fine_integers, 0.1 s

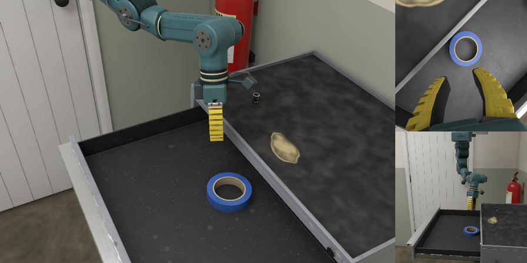R 116 -480 152, -6 -26 -96, -46 -85 26, 45. Base. Camera -286 -1164 812, 35 69 -64, 89 -45 0
11579,-47970,15202,27862,-6920,1,4523,0,0,0

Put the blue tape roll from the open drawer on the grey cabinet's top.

8930,-49653,14402,27244,-8781,1280,4422,-2,0,0
